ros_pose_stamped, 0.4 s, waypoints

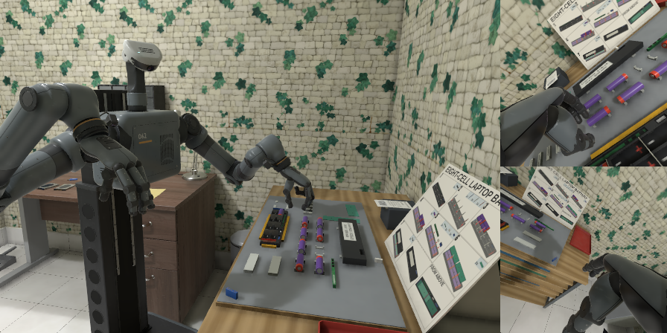R 400 -404 237, 0 -1 -100, 100 -1 0, 96, tips 17 -13 122, 29 106 123, 6 107 125, -18 107 121. L 575 189 77, -1 1 -100, -96 -26 1, 29, tips 17 -24 123, 26 -70 125, 6 -70 125, -13 -40 67. Base. Camera 923 -881 461, -43 87 -22, 89 45 2
right_pose: {position: {x: 0.3995, y: -0.4044, z: 0.2372}, orientation: {x: 0.709, y: 0.705, z: -0.002, w: 0.003}}
right_gripper: {position: 0.0960}
right_thumb: {thumb_x: 0.0169, thumb_y: -0.0127, thumb_z: 0.1219}
right_index: {index_x: 0.0291, index_y: 0.1060, index_z: 0.1235}
right_middle: {middle_x: 0.0056, middle_y: 0.1070, middle_z: 0.1246}
right_ring: {ring_x: -0.0180, ring_y: 0.1068, ring_z: 0.1211}
left_pose: {position: {x: 0.5751, y: 0.1888, z: 0.0765}, orientation: {x: -0.795, y: 0.607, z: 0.008, w: 0.001}}
left_gripper: {position: 0.0292}
left_thumb: {thumb_x: 0.0169, thumb_y: -0.0241, thumb_z: 0.1235}
left_index: {index_x: 0.0256, index_y: -0.0697, index_z: 0.1249}
left_middle: {middle_x: 0.0056, middle_y: -0.0698, middle_z: 0.1249}
left_ring: {ring_x: -0.0131, ring_y: -0.0400, ring_z: 0.0667}
base: {forward: 0.0000, left: 0.0000, turn_left: 0.000}

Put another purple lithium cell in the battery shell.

right_pose: {position: {x: 0.3991, y: -0.4041, z: 0.2373}, orientation: {x: 0.709, y: 0.705, z: -0.002, w: 0.003}}
right_thumb: {thumb_x: 0.0168, thumb_y: -0.0127, thumb_z: 0.1219}
right_index: {index_x: 0.0291, index_y: 0.1059, index_z: 0.1235}
left_pose: {position: {x: 0.6100, y: 0.1739, z: 0.0623}, orientation: {x: -0.796, y: 0.605, z: 0.001, w: 0.001}}
left_gripper: {position: 0.0296}
left_thumb: {thumb_x: 0.0169, thumb_y: -0.0236, thumb_z: 0.1243}
left_index: {index_x: 0.0253, index_y: -0.0698, index_z: 0.1249}
left_middle: {middle_x: 0.0056, middle_y: -0.0698, middle_z: 0.1248}
left_ring: {ring_x: -0.0131, ring_y: -0.0400, ring_z: 0.0668}
